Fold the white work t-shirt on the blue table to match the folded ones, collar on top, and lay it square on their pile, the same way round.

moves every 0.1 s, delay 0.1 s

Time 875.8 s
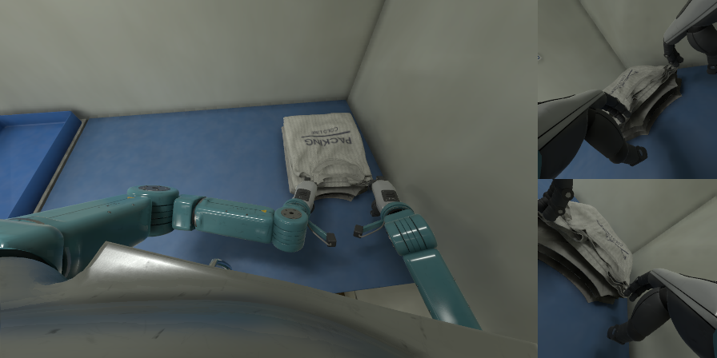C558 R580635319522594526511471595061t515509625i521584625m504585626e587603213 L531635318520596520477525406060t515491624i521416625m504416625e441593294 E512558

R499493493503501500500 L488492497499505502500
R499492493503501500500 L485490497498505502500
R499491494504501499500 L483488498498504502500e483491509
R499489495504501499500 L482488498498504503500e482489509
R498489495503501500500 L481487498499505503500
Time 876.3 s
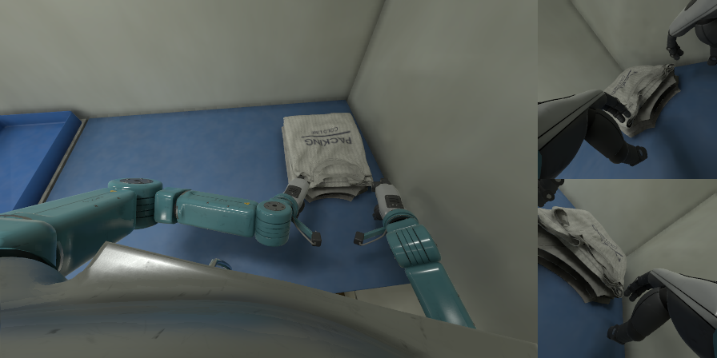C558 R579630315524592532513465593061t515509625i521584625m504585626e585603208 L523630316518597516467521408060t515491624i521416625m504416625e433590298 E512558

R498488496503500500500 L481487499499504502500
R498490497502500500500 L481488500499504502500
R499492499502501499500 L485491501499503502500
R500494500 L490494501499502501500
L495497500
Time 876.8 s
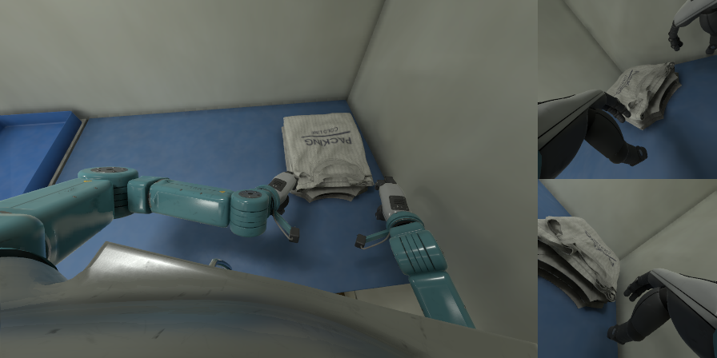C558 R578625313525590536514460591061t515509625i521584625m504585626e584602205 L513624316515598513459518410060t515491624i521416625m504416625e423585300 E512558

R500499500
L500500500
hold
Rt500497500i500503501m500503500 Lt500502500i500497500m500498500
R500499500501500500500t500492500i500509501m500509500 L498499500t500508500i500492500m500492500
R499498500t500486500i500514500m500514500 L496497500500501501500t500513500i500487500m500487500
R499496499501500500500t500483499i500513500m500517500 L493495500t500517500i500485500m500483500
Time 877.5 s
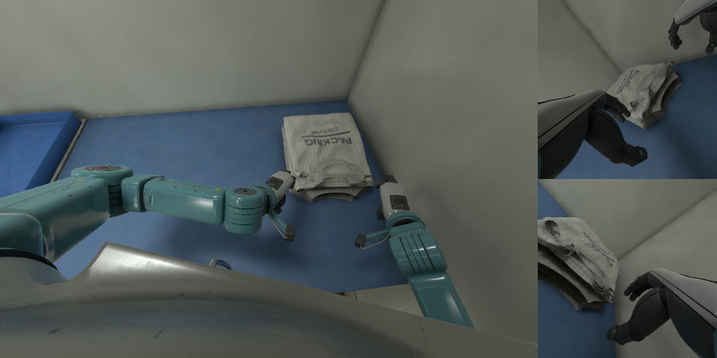C558 R578624313525590537514459590066t515506625i521588626m504588626e584602205 L511623316515598512459518411065t515493624i521413625m504413625e421584300 E512558

R499495499502501500500t500486498i500510499m500514499 L491494501500501501500t500515499i500488500m500485500
R499495499i500508498 L490494501500502501500i500492499
R498494499502501500500 L489493500499502501500i500496499
R498494499502500499500m500501500 L489493500499502501500e489490504
R498494499502500499500 L489493500500502502500
